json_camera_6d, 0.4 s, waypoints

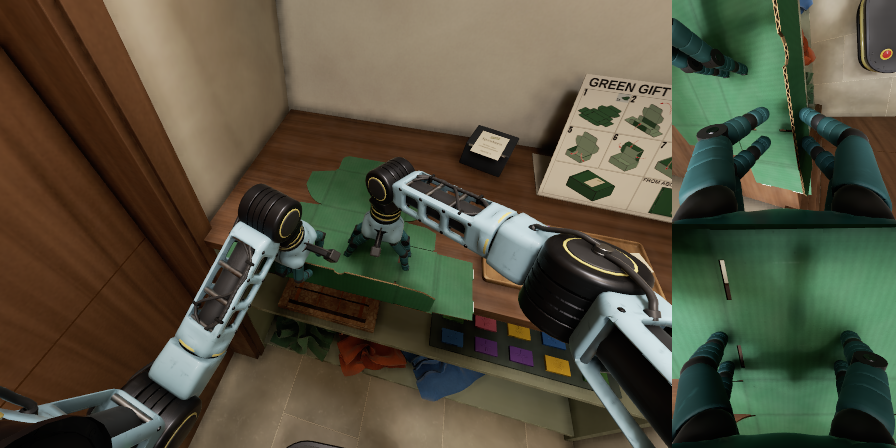R 96 65 718, 0 64 77, -96 -21 18, 112, tips 19 -66 131, 19 67 131, -19 67 131, -19 -66 131. L -62 71 641, 13 39 91, -41 86 -31, 30, tips 18 23 131, 19 -23 131, -19 -23 131, -19 28 132. Base. Head 10 50. Camera 1426, 0 -64 -77
{"right": {"position": [0.096, 0.065, 0.718], "rotation": [-0.275, 0.740, -0.614, -0.962, -0.211, 0.175], "gripper": 0.112, "thumb": [0.019, -0.066, 0.131], "index": [0.019, 0.067, 0.131], "middle": [-0.019, 0.067, 0.131], "ring": [-0.019, -0.066, 0.131]}, "left": {"position": [-0.062, 0.071, 0.641], "rotation": [0.901, 0.336, -0.276, -0.414, 0.856, -0.309], "gripper": 0.030, "thumb": [0.018, 0.023, 0.131], "index": [0.019, -0.023, 0.131], "middle": [-0.019, -0.023, 0.131], "ring": [-0.019, 0.028, 0.132]}, "base": [0.000, 0.000, 0.000], "head": [0.172, 0.876]}

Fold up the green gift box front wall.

{"right": {"position": [0.097, 0.074, 0.727], "rotation": [-0.272, 0.738, -0.617, -0.962, -0.208, 0.176], "gripper": 0.102, "thumb": [0.019, -0.065, 0.132], "index": [0.019, 0.064, 0.132], "middle": [-0.019, 0.066, 0.131], "ring": [-0.019, -0.066, 0.131]}, "left": {"position": [-0.050, 0.050, 0.685], "rotation": [0.903, 0.332, -0.273, -0.423, 0.798, -0.429], "gripper": 0.031, "thumb": [0.019, 0.023, 0.130], "index": [0.019, -0.024, 0.130], "middle": [-0.019, -0.024, 0.130], "ring": [-0.019, 0.015, 0.130]}, "base": [0.000, 0.000, 0.000], "head": [0.172, 0.876]}
